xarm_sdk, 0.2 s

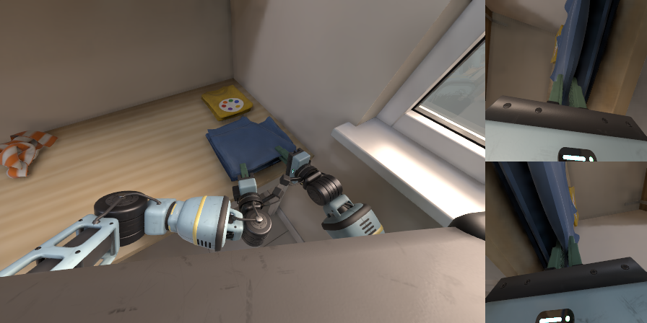R 552 -178 837, 90 39 -19, 18 7 98, 9. L 486 -40 836, 98 5 -20, -19 -9 -98, 13. Base. Head -6 54. Camera 185 -7 1303, 58 -6 -81, -10 -100 0
right.set_servo_cartesian([552.3, -178.2, 837.2, 101.2, -0.5, 113.5])
right.set_gripper_position(68)
left.set_servo_cartesian([486.2, -39.8, 835.9, -101.4, -4.4, -86.4])
left.set_gripper_position(98)
base.move(0.0, 0.0, 0.0)
head.move(-5.7, 54.4)

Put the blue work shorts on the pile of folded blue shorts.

right.set_servo_cartesian([553.2, -179.3, 839.2, 101.2, -0.5, 113.4])
right.set_gripper_position(177)
left.set_servo_cartesian([486.3, -38.8, 837.9, -101.4, -4.3, -86.3])
left.set_gripper_position(251)
base.move(-0.1, 0.0, 0.0)
